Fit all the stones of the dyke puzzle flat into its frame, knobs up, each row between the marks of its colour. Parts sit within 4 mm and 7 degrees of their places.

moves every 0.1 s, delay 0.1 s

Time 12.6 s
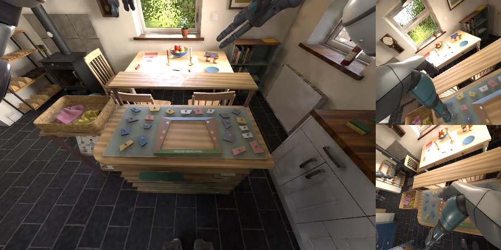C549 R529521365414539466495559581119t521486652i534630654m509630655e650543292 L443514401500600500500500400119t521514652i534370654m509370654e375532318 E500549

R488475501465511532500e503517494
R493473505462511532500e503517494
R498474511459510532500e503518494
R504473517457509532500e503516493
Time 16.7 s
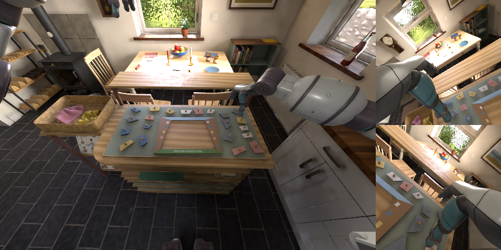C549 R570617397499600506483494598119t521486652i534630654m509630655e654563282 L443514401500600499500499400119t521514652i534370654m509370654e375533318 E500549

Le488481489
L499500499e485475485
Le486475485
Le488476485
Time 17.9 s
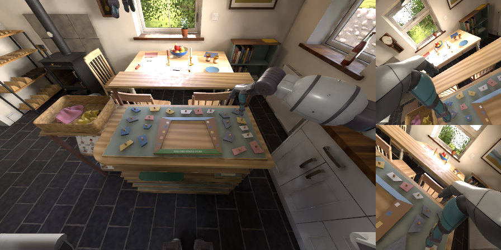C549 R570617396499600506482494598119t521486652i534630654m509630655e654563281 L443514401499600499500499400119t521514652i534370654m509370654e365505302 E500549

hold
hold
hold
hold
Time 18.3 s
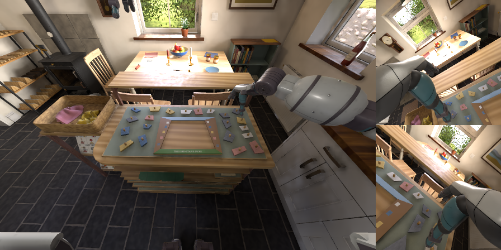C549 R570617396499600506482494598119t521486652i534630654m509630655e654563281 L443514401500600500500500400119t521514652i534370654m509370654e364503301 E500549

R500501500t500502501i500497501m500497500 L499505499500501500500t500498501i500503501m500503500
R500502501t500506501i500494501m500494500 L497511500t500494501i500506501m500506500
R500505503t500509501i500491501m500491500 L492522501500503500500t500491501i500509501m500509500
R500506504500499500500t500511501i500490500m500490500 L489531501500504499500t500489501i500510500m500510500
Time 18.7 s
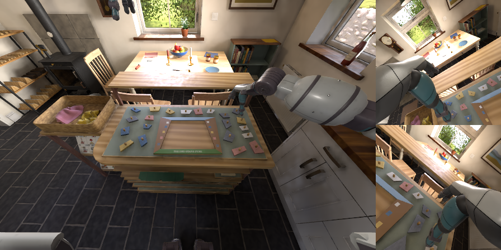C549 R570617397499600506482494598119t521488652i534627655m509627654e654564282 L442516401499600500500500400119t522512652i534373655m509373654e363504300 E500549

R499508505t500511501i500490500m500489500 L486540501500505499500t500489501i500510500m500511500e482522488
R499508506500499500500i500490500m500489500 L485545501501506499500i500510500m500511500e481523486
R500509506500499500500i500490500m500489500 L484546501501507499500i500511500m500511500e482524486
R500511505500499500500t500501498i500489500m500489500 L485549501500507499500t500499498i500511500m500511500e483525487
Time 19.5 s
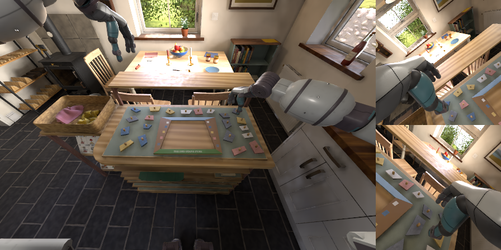C549 R570624401499600506479494598073t522507653i534600655m509600655e652566284 L430551402501600501483501401073t522493653i534400655m509400654e350523290 E500549

R500509506500499500500t500510500i500489500m500488500 L484547501500507499500t500490500i500511500m500512500
R499510506t500510500i500489500m500488500 L484547501500506499500t500490500i500511500m500511500e490517487
R499509506500498500500t500510500i500494500m500495500 L485547502501506499500t500490500i500506500m500505500e491515487
R501509506t500511500i500495500m500495500 L485546502501506499500t500489500i500505500m500504500e492516488
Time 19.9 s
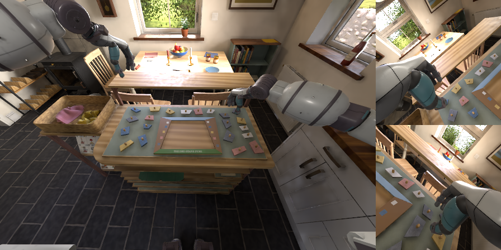C549 R570628404499600506478494597047t522519654i534586655m509586655e651567286 L424571402501600502473502404047t522481654i534414655m509414655e346532286 E500549

R501509505t500511500 L484548501501506500500t500489500e493517490
R500510505501499500500t500502499i500497499 L484547501501506500500t500497499i500503499m500503499e494517491
R500509506501498500500t501512497i499493498m500493498 L484547501501506500500t500488497i499507498m500507498e495516492
R500508507t500502500i499500500m501500500 L485545501501506499500t499498500i499500500m500501500e497515493
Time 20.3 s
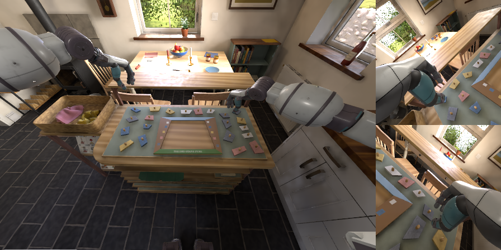C549 R570632406499600506476494597030t522530653i534581655m509581655e649569287 L417591403502600503465503406031t522470653i534419655m509418654e343539281 E500549

R500509506500499500500t499503500i500502500m500501500 L485547501501506499500t499497501i500498501m500499501e498515495
R500510506500499500500t499500500i500501500m500501500 L484547502501507500500t500498500i500499500m501500500e499515496
R501511505499499500500t501511498i500495499m499495498 L484548501501507500500t500499500i501499500m500498500e499516498
R500509506500499500500t500499500i500502500m500501500 L485546502501506500500e500515499
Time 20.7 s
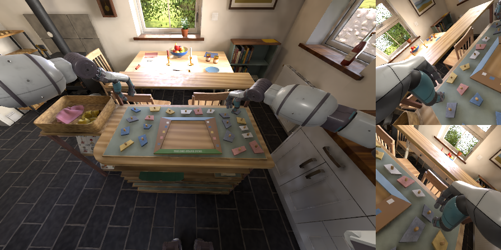C549 R570636409498600506474494596026t521534653i533580654m509580654e648570289 L411611404503600504456504410025t521465653i533420655m509420654e342545279 E500549

R500509506500498500500t500504500i500499500m500499500 L484547501501506500500e501516500
R499508506t499495501i501504501m501504501 L485545502501506500500e502516500
R500508505500499500500 L486542501501505500500e503515502
R501509503 L488537501501505500500
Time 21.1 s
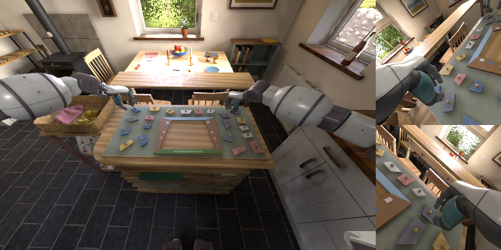C549 R570639411498600506472494596021t522538652i533579654m509579654e646572290 L404630404503600504448505415025t521465653i534419654m509418654e342552279 E500549

R501506503 L492527501
R500506502 L495519500500502500500
R500506501 L498512500
R500505500 L499507500
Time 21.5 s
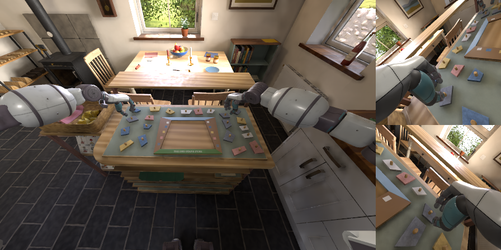C549 R570643412498600506472494596026t521535653i534581654m509581654e645573291 L401643404504600505443506418025t521465653i534419654m509418654e343557280 E500549

R500503500500499500500
hold
hold
L500500500
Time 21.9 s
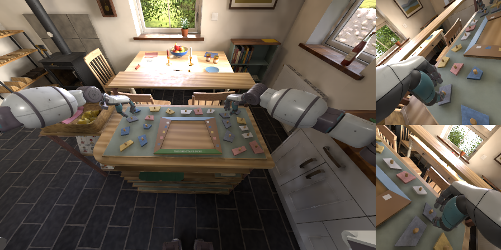C549 R570644413498600506471494596026t521535653i534581654m509581654e645574291 L401644404503600505443506418025t521465653i534419654m509418654e344558280 E500549

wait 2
R492505505t500502500i500497500m500497500
R485510509t500504500i500495500m500496500
R486512507m500496500
R495510503t500503500i500495500m500496500
R500510500t500503500i500495500m500496500
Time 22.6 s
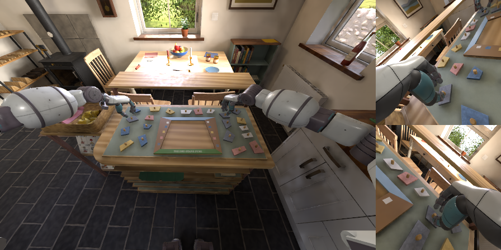C549 R566647415498600505471494596019t521538653i534577655m509578654e641576294 L401645404503600505443506418025t521465653i534419654m509418654e344558280 E500549

R501512499i500495500m500496500
R501511499t500503500i499495500m500495500
R500507500t500503500i499495500m500495500
R500503501i500495500m500495500
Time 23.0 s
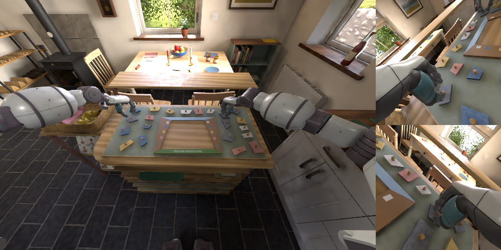C549 R566652415498600506471494596011t522541653i534572655m509573654e640578294 L401644404503600505443506418025t521465653i534419654m509418654e344558280 E500549

Rt500503501i500495500m500495500
R500501500t500503501i500496500m500495501
Rt499500500i500499500m499500500
Rt500503498i499498499m499499498
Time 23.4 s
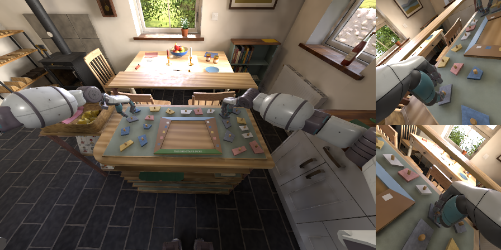C549 R566653415498600506471494596003t522543654i534566655m510568655e640578294 L401644404503600505443506418025t521465653i534419654m509418654e344558280 E500549

Rt500505498m499498498
Rt501507498i499496498m500496498
Rt500504499i500497499m500497499
R501499500
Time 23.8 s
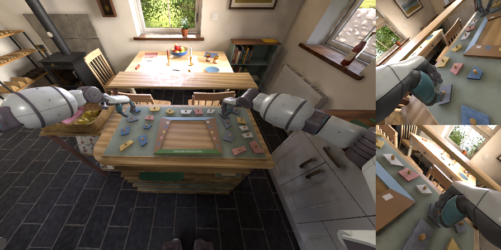C549 R566653415498600505471494596001t521545653i533565654m509567654e640579294 L401644404503600505443506418025t521465653i534419654m509418654e344558280 E500549

R501494500i500498500
R500488499
R497481495e505490498
R493478489500501500500e507489496
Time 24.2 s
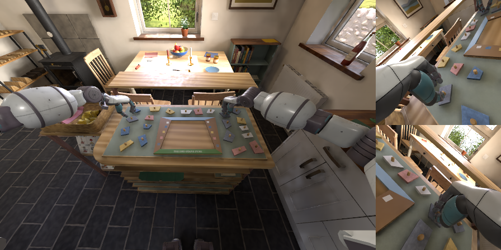C549 R566650414498600506471494596001t521544653i534564655m509567654e641578294 L401644404503600505443506418025t521465653i534419654m509418654e344558280 E500549

R486478478e510491492
R479484466500501500500e511496488
R475491456500501500500e511500486
R472495452500501500500t500505499m500497499e510503485
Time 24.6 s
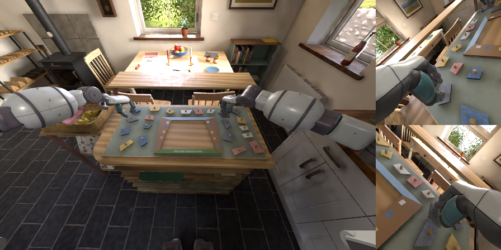C549 R560642404498600506473493596001t521544653i534564655m509567654e645574291 L401645404504600505443506418025t521465653i534419654m509418654e344558280 E500549

R471500449499502500500e507505487
R470500449t501506499i499498499m500496499e505506489
R470500449500501500500e504506491
R470501449499501500500i499497499
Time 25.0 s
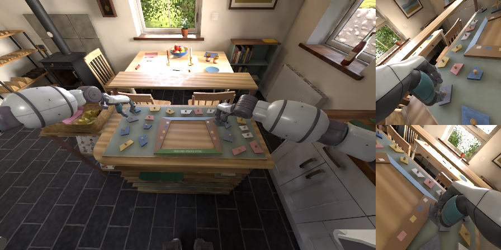C549 R547641383499600506475493597001t522545653i534564655m509567654e648576285 L401644405504600505443506418025t521465653i534419654m509418654e344558280 E500549

R470500449499502500500t500506498
R471499450
R473504454499501500500
R477507461e494512500
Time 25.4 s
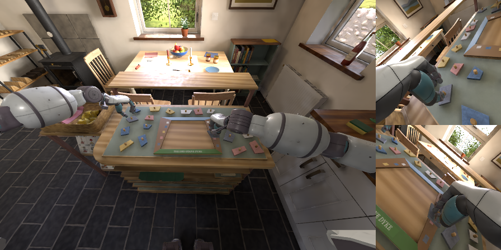C549 R536641361499600506477494597000t522545653i533564655m509567655e648580282 L401644404504600505443506418025t521465653i534419654m509418654e344557280 E500549

R484510473e495509501
R490511484500501500500e496508500
R495509492t500505498i500498499
Rt499504499i500499500m500497499
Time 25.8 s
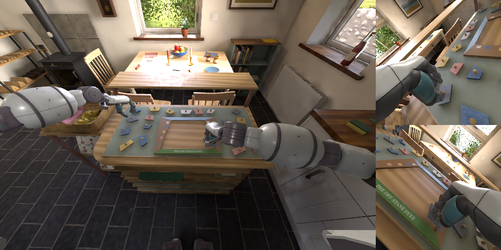C549 R529645351499600506478493597000t522545653i533564655m509567655e646585282 L401645404503600505443506418025t521465653i534419654m509418654e344558280 E500549

R500501499
hold
hold
hold
hold
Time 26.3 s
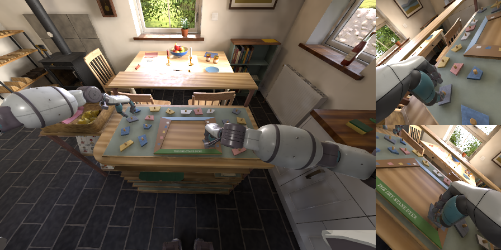C549 R529646350499600506478494597001t522544653i534564655m510567655e646586282 L401644404503600505443506418025t521465653i534419654m509418654e344558280 E500549

R501503500500497501500t500505498 L498506502t500497500i500503500m500503500
R502507499501495501500i499498499m499497498 L496513503t500496500i500504500m500504500
R502510499501496501500t500506498 L496521502i500504500m500504500
R500509500t500506499 L499522501t500496500i500505500m500504500
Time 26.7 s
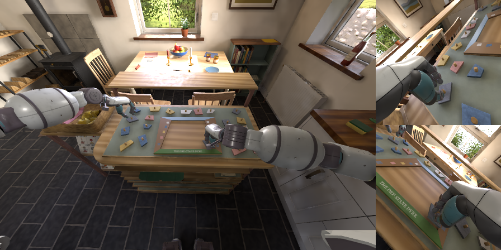C549 R530648350498600507474493596001t522544653i534564655m509566654e647586280 L399648405503600505443506418020t522462653i534422654m509421654e344559281 E500549

R501506500 L500518500t500497500i500504500m500504500
R502505498t500504499i500499499 L500511500t500497500i500505500m500504500
R502504498 L500504500t500497500i500505500m500504500
R501505498 Lt500497500i500505500m500504500
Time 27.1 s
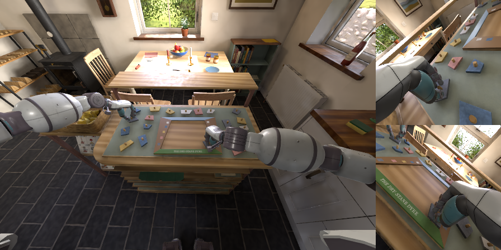C549 R530650350497600507473492596001t522545653i534565654m509567654e648586279 L400654405504600505443506418011t522458653i534428655m509426654e346562282 E500549

Lt500496500i500505500m500504500
R500502500 L499501500t500496500i500505500m500504500
Rt500504499i499497499 Lt500496500i500505500m500504500
Rt500505499 Lt499501500m500502500
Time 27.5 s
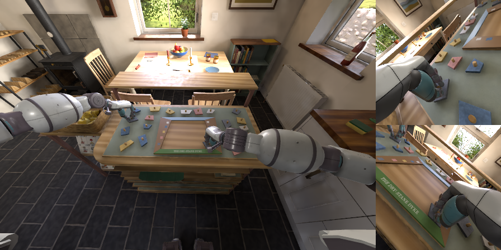C549 R530651350497600507473492596000t522545653i534565654m509567654e648587279 L399655405504600505443506418002t522455653i534433655m509431654e346562282 E500549

Rt500506499i499496499 Lt500498499i499502499
Lt500494498i498502498m500501498
Ri499497499 L500499500
R500503500t500501499i500502500m500501500 L500494500t501493498i499503499m500502499e499494500
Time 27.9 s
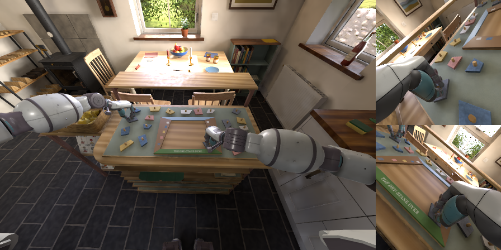C549 R530651350497600507473493596000t522545653i534564655m509567654e648587279 L399655405503600505443506418001t522454653i534434654m509431654e346563282 E500549

Rt500494500i500511501m500509500 L501488500e497491499
Rt500490500i501516501m500513500 L504481498500499500500t501495499e495489496
Rt500489501i500515500m500513500 L509479493500497500500m500503499e494488493
R500501500t500487501i500508499 L517476488500495500500
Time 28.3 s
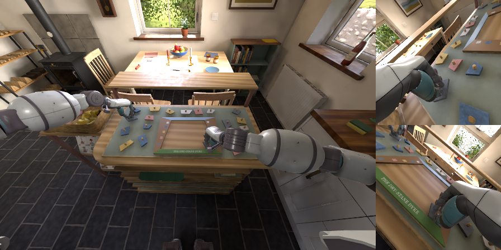C549 R530651349497600507473493596013t522543652i534576655m509577654e648587278 L400649404503600505444506417000t522453653i534434655m509431654e345559281 E500549

R500500500t500489501m500503500 L525481481500493499500
R500494499t500493501 L532491474499491499500
R500485501t500500501 L536496472500489500500
R501479507t500503500 L537499471500488500500
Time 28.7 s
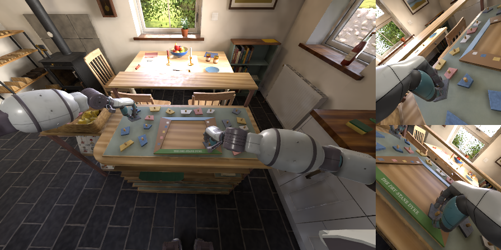C549 R530650350497600507474492596031t521531653i534581654m509582654e648587279 L411643396503600505454506411000t522453653i534434655m509431654e342555277 E500549

R502479515500501500500 L537501470500489499500
R504486528500503500500e496492514 L537501471499489499500
R506495540499505500500e491495518 L537501472499488500500
R507500552499506500500e487499521 L538501472500488500500
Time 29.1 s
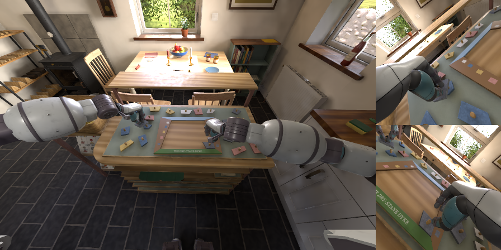C549 R531643358497600507476492597027t522534653i534581654m509582654e647583282 L426643384502600506470506405000t522453653i534434655m509431654e341557274 E500549

R508499559500506499500e484500522 L538500472500489500500
R509500561500506499500e482501523 L537501471499489500500
R508500561501506500500e481501524 L536500471500488500500
R508501561501506500500e479501524 L537501471500488500500e514515519
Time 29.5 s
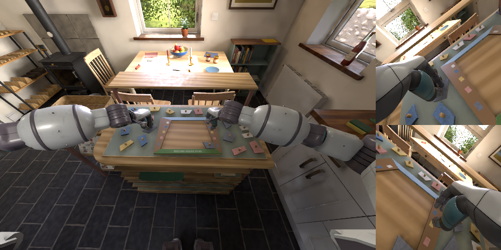C549 R535643382498600506485494599027t522534653i534581654m509582654e641583291 L442643372501600506486507401000t522453653i534434655m509431654e343563277 E500549

R509501561501507499500e477501525 L537501472499489500500e517515522
R509499562501507499500e475500525 L537499472499489500500e520517524
R508501560501506500500e474500525 L536503471499489500500e523521525
R507502554501506500500e474501523 L533505474500490501500e525522525
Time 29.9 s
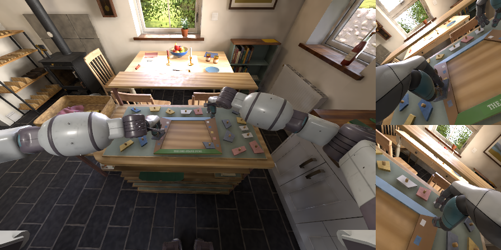C549 R538643407499600505494495600027t522534653i534581654m509582654e631583302 L457643360501600507504507400000t522453653i534434655m509431654e349569285 E500549

R507503547501505499500e476501520 L528508478500491501500e525521522
R505509532501504499500e481503514 L520510484499494500500
R503512519 L512510491499496500500
R501508509 L506507496
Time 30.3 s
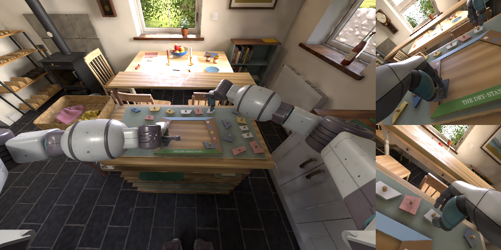C549 R540645424500600505500495600027t522534653i534581654m509582654e621583310 L468646352500600507515507401000t522453653i534434655m509431654e358578293 E500549

R501504503 L502504498
hold
hold
hold
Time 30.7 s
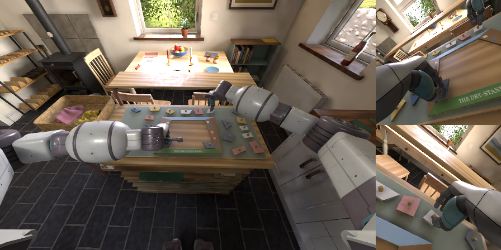C549 R541647426500600506501494600027t522534653i534581654m509582654e620584311 L469648351500600507516507402000t522453653i534434655m509431654e360580295 E500549

L500500500
hold
R500500500
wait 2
R499505500t500503500i500498500m500497500 L500503503500499501500
R499510500t500505500i500496500m500495500 L500506505500498502500
R500514499 L501509504500498501500
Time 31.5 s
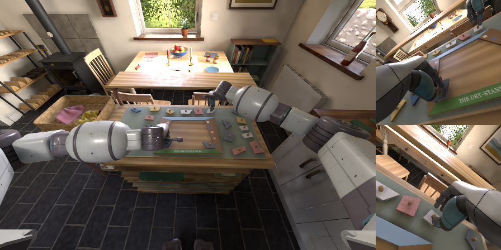C549 R541647426500600506501494600026t522535653i534581654m509581654e620584311 L469648351499600507516507402000t522453653i534434655m509431654e361580295 E500549

R500513500t500504500i500496500m500495500 L500509501
R500509500t500504500i500496500m500495500 L498507498
R499504500t500504500i500496500m500495500 L497505497
R500501500t499504500i500496500m500495500 L498504498
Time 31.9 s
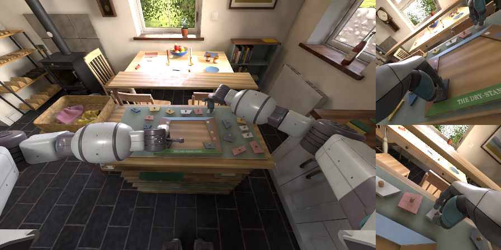C549 R540653426500600506501494600015t522540653i534576654m509575654e618587310 L469651352498600506518507402000t522453653i534434655m509431654e362582295 E500549

Rt499504500i500496500m500495500 L499504500
Rt500504500i500496500m500495500 L500503500
R500501500t500505500i500496500m500495500 L500502500
Rt500499500i500495500m500501500
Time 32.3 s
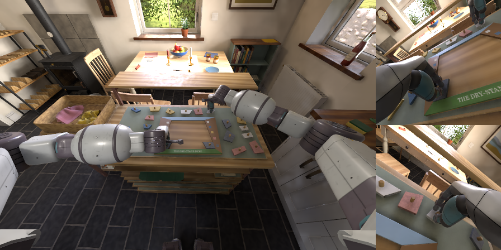C549 R541653426500600506501494600006t521544653i534571654m509569655e619587311 L468653352498600507518507402000t522453653i534434655m509431654e362583294 E500549

Ri500495500m500501499
Rt500502499i500497500m500498499 Li499504499
Rt500506499i499500500m500496499
R500500500t501509498i499500499m500494498
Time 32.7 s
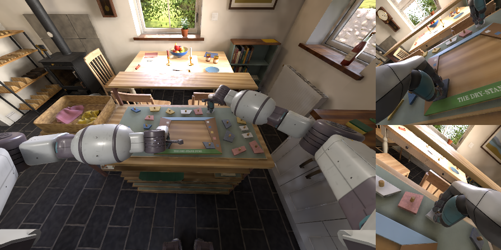C549 R540653426500600506501494600003t521545653i534566655m509569655e618587311 L468653352498600507518507402000t522453653i534434655m509431654e361583294 E500549

R500495499m500495498 L500502500t500499499i500499499m500499499
R499489497t500507498i500499499 Lt500507500i501489501m500493500
R496480496i499498499 L500502500t500512501i501488501m500488501
R491477494e503489503 Lt500513501i500490499m500489501
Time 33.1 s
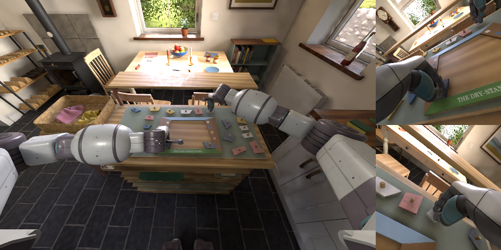C549 R540650425500600506501494600001t522547653i534567654m509568655e619586310 L468653352498600507518507402006t522454652i534429655m509427654e361583294 E500549

R482478492500499500500 L500501500t500513501i499493499
R474483488500498500500 L500500500t500511501
R466491485499497500500t499504499i500499500 L500494500t500509501
R463496484499496500500 L499487500
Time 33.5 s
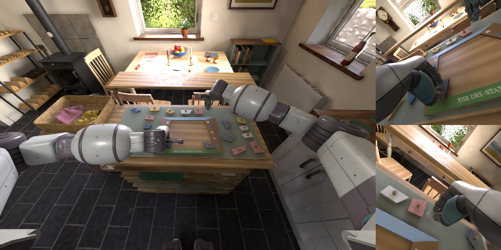C549 R532642421500600507499493600001t522547653i533567654m509568655e619584312 L468653352498600506518507402027t522466653i534420654m509418655e361583294 E500549

R461499483500496500500e486503508 L496480504t499500500e495487502
R461500483500496500500t498504499m500496499e485503509 L490476508500501500500t500496500e491482499
R460500484500497500500e483504509 L481475515500502500500e485477493
R461501484499497500500e481506508 L472476522500503500500t500497500
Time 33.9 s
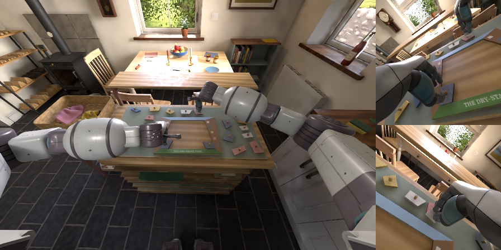C549 R516641414500600506493494600001t522546653i533567654m509568655e613585315 L465644354498600507517507402029t521468653i533419655m509418655e359578294 E500549

R460500483500496500500e480506508 L464477530500503500500
R460500483500496500500t499505498m499496498e480505508 L459480534499503500500
R460502482500496500500e479506509 L457489535499504499500
R461501483500497500500e478506509 L457496535500504499500
